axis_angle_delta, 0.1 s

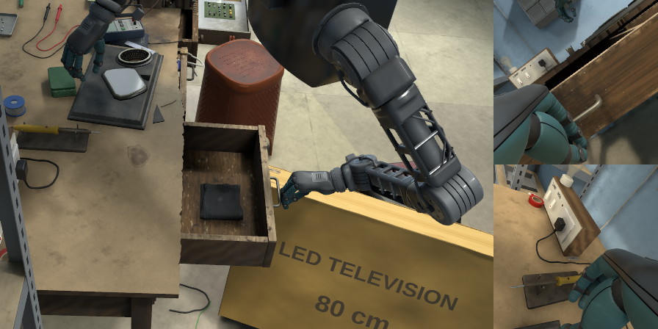R 414 -269 867, 0 0 -100, 94 34 0, 28, tips 15 25 124, 21 68 125, 4 68 126, -13 69 122. L 14 111 627, 38 -19 -90, -81 40 -43, 0, tips 15 -39 125, 21 -51 125, 4 -48 124, -13 -51 122. Base. Camera 797 975 1870, -42 -57 -70, -87 48 13

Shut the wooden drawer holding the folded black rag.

right position: 0.1 -0.1 0.0; gripper: 2.8; thumb: 0.0 -0.1 0.0; middle: 0.0 0.1 -0.1; ring: 0.0 0.0 0.0
left position: 1.3 -0.5 0.0; rotation: 0.52 0.85 0.13 0.3; gripper: 0.0; thumb: 0.1 -0.4 -0.1; index: 0.0 0.3 -0.1; middle: 0.0 -0.1 0.1; ring: 0.0 0.0 0.0
base: 0.0 0.0 0.0
